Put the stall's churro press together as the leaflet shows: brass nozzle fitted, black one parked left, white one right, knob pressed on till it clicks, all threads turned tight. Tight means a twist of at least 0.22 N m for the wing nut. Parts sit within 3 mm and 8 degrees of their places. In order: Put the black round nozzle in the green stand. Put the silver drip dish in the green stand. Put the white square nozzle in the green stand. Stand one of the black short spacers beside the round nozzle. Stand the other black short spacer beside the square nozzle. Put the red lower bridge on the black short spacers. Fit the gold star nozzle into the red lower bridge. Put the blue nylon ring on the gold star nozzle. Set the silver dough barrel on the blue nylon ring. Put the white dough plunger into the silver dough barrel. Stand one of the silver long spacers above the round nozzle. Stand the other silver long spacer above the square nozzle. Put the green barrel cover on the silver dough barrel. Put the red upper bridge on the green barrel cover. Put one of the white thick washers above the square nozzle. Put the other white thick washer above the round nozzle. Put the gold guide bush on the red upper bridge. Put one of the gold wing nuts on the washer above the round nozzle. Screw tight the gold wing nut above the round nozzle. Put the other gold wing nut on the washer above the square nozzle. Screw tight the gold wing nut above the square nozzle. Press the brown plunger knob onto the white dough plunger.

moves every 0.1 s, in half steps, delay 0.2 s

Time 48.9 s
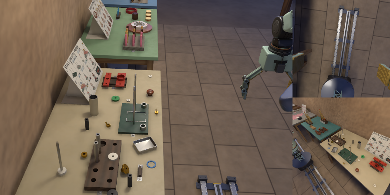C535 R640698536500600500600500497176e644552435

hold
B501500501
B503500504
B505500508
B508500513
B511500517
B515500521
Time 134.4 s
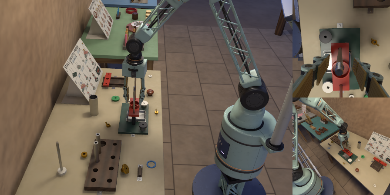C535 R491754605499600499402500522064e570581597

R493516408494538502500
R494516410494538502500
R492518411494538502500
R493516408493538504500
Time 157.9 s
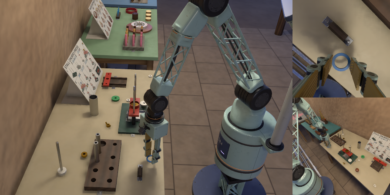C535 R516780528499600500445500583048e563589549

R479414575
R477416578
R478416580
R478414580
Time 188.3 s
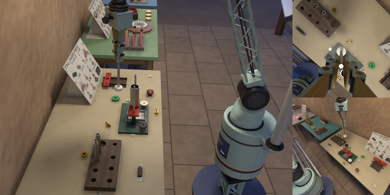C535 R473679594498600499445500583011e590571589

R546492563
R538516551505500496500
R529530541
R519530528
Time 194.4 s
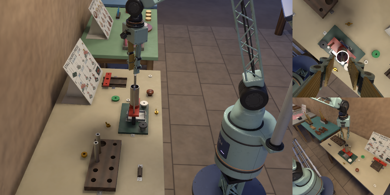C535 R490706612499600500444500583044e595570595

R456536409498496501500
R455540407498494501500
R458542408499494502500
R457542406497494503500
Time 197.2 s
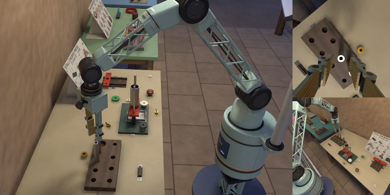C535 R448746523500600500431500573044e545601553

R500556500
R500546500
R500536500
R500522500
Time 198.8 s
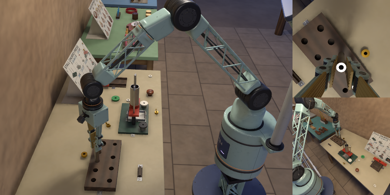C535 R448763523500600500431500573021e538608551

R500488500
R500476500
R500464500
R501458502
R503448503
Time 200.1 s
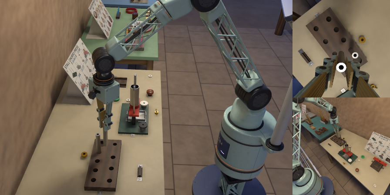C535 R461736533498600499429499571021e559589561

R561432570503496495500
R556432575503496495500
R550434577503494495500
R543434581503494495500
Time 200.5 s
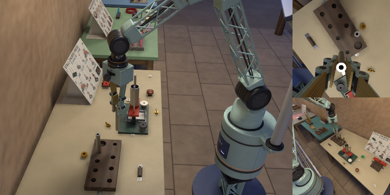C535 R475722546498600499427499568021e576578570

R540434586503496497500
R535434588503496497500
R530434587503494497500
R521434590503494497500
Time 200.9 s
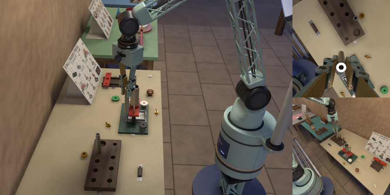C535 R484708563499600499424499565021e591571578

R513434592503496497500
R511440591503496497500
R509446587503496497500
R508458575506496498500
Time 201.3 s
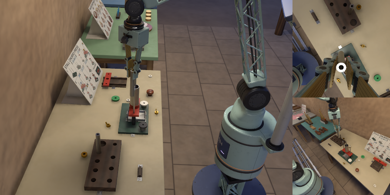C535 R490694582499600498422500562021e601568585

R503470560
R502480541504498499500
R501490525
R502496512
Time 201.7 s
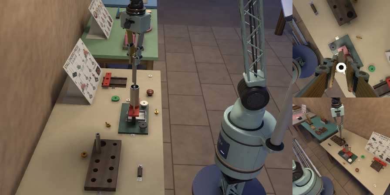C535 R491684597499600499420500560021e605567589

R499498504
hold
hold
hold
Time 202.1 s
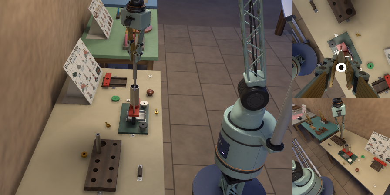C535 R492683601500600500420500560021e605567590

R500508500
R500520500
R500536500
R500544500
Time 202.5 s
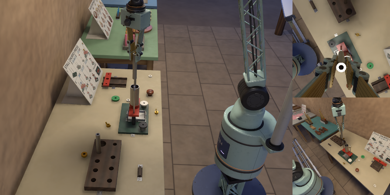C535 R492684600500600500420500560021e605567590

R500542500
R500532500
R502522499
R500514500
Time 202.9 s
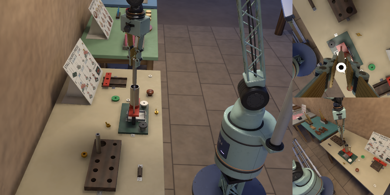C535 R491692601500600500420500560021e602567590

R500510500
R500510500
hold
hold
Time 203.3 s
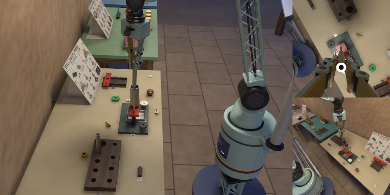C535 R491696600500600500420500560021e601568590

hold
hold
R500514500
R500528500
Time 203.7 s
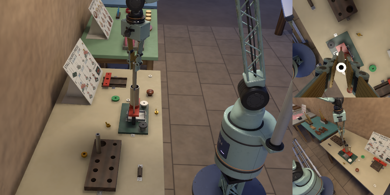C535 R492697600500600500420500560021e601568590

R498548501
R500556500
R500564500
R500564500
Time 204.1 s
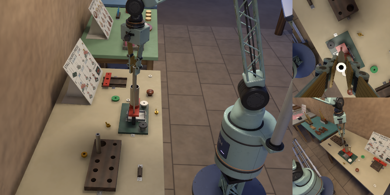C535 R491706600500600500420500560021e597569591

R500564500
R500564500
R502564499
R502562499
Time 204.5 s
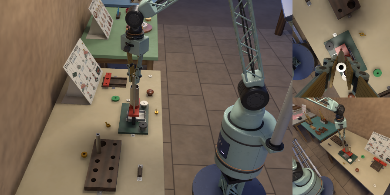C535 R491718600500600500420500560021e592571591

R500564500
R500562500
R500554500
R500544500
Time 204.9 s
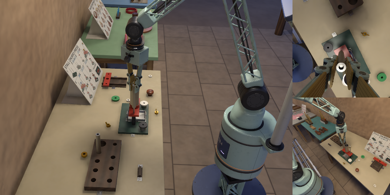C535 R492732600500600500420500560021e585574592

R500530500
R500520500
hold
hold
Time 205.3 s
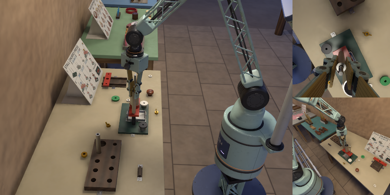C535 R491740600500600500420500560021e579576592

hold
R500502500500500500513
hold
hold
hold
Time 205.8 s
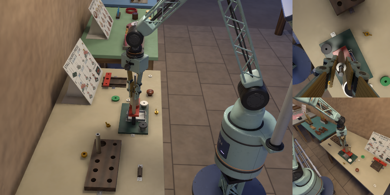C535 R492741600500600500420500560021e578576592

hold
hold
R500492500
R500480500
R500456500
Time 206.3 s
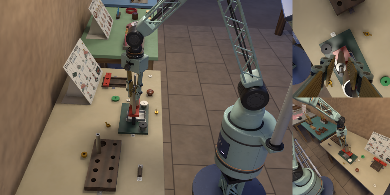C535 R492741600500600500420500560034e578576592

R500428500
R500408500
R499404498
R491420490499500498510
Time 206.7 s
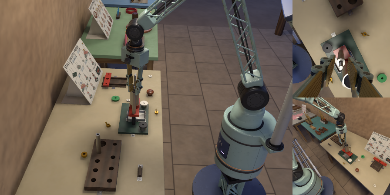C535 R492729600499600500420499560034e584574592

R485444477
R473476460
R462506443
R451528429
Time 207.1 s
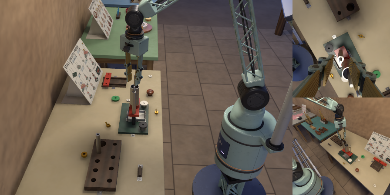C535 R489714597499600500420499560044e592571590

R442540419
R441544413
R440546412
R440548412
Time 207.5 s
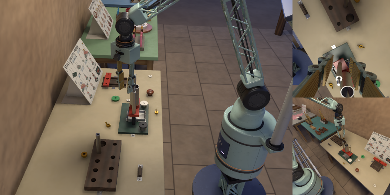C535 R479720582501600501420500560044e582575585

R438548412
R440548412
R440548412
R441548413
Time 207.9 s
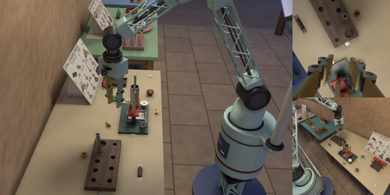C535 R466729564502600501420500560044e567582577

R444546417
R451540427
R459532441
R470524457
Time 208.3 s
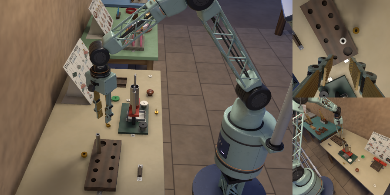C535 R455739546502600501420501560044e554592567

R479516473
R490508486
R496504495
R499500498
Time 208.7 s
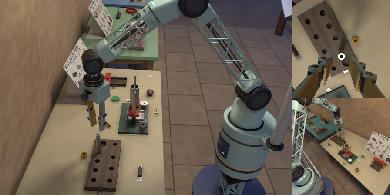C535 R449743538501600501420500560044e547598562

hold
hold
R500510500
R500522500
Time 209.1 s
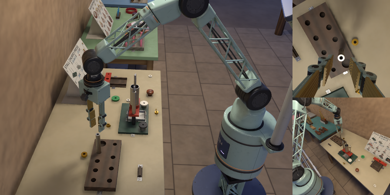C535 R449744538500600500420500560044e547598562

R500540500
R500550500
R500558500
R499556498
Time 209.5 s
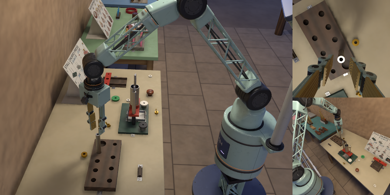C535 R449749538500600500420500560044e545599561

R500546500
R500534500
R500524500
R500518500
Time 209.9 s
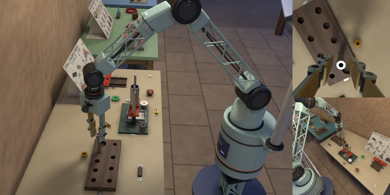C535 R449760538501600500420500560044e540604560

R500508500
hold
hold
hold
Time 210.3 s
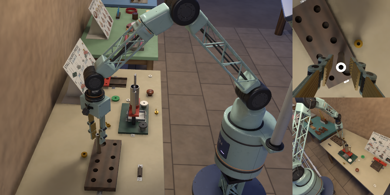C535 R449763538500600500420500560044e538605560

R500500500500500500460
R500500500500500500460
R500500500500500500460
R500500500500500500467
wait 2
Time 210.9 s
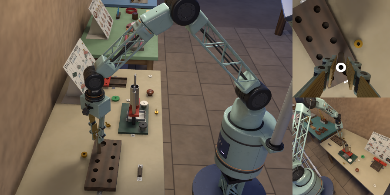C535 R449763538500600500420500560021e539605560

R500494500
R500484500
R500472500
R500464500
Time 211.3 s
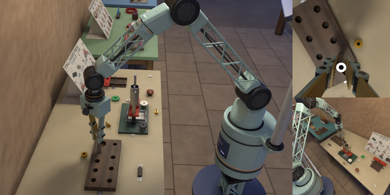C535 R449763538500600500420500560021e539605560

R501454502
R501446504
R510436518
R518432538
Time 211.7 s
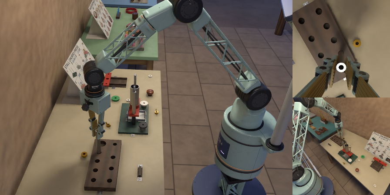C535 R449756538500600500420500560021e542602561

R528426558
R532426572
R536428577
R536430579
